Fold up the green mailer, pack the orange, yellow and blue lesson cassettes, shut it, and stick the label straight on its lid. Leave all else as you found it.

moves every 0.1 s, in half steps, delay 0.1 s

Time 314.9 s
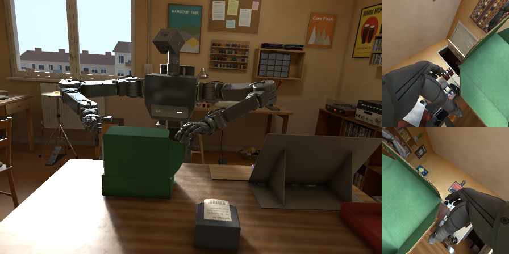C514 R422566466531571437531429437081t513490603i518589604m504590605r489590602l476588586e356541569 L496566459460570441539571559081t513510603i518411604m503410605r489410602l476412586e581524536

R516504501 L460504513
R518506502 L455504513
R518508502 L457506511
R518510502 L462508515
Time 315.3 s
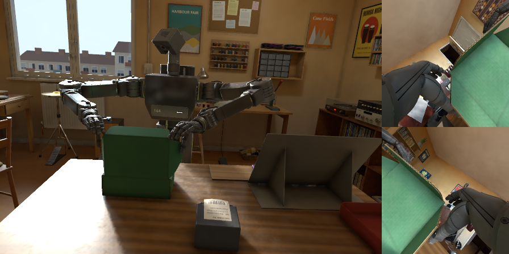C514 R425566465533571438533429438081t513490603i518589604m504590605r489590602l476588586e357542567 L490566461463571440538571560081t512511603i518411604m503410605r489410602l476412586e576523532

R518510504 L467508516
R517508507 L470508516
R516506508t500499500 L470506514
R515506507 L470506514
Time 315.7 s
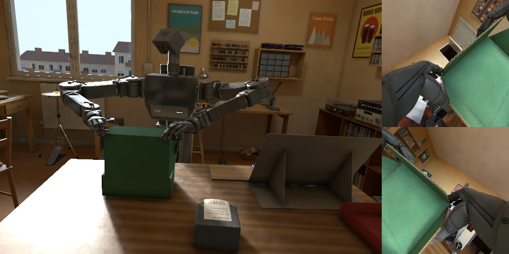C514 R428567466533571438533429438081t512490603i518589604m504590605r489590602l476588586e357543566 L485567463463571440538570560081t512511603i518411604m503410605r489410602l476412586e574523531

R513508508t501500500 L473506510t503500500
R512506506 L474506509
R509506506 L477506506t505499501
R507506503 L482504503
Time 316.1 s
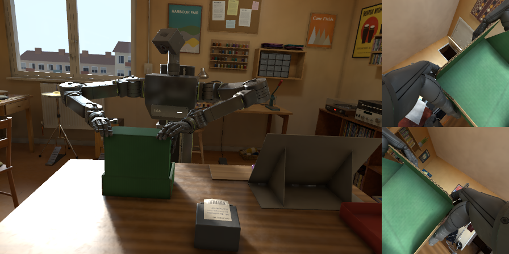C514 R431568466533571438533429438081t512488603i518589604m504590605r489590602l476588586e358543565 L481568465463571440538570560081t510511603i518411604m503410605r489410602l476412586e571523528

L487504502t506498501
R501504502t502502501 Lt506498501
Lt506498501
hold
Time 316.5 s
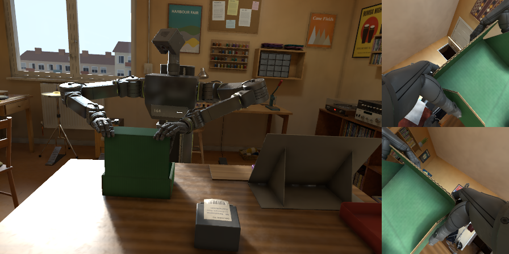C514 R432569466533571438533429438081t512489603i518589604m504590605r489590602l476588586e358544564 L479568465463571440538570560081t511510603i518411604m503410605r489410602l476412586e570524527

Lt506499500
hold
Rt502501500
hold
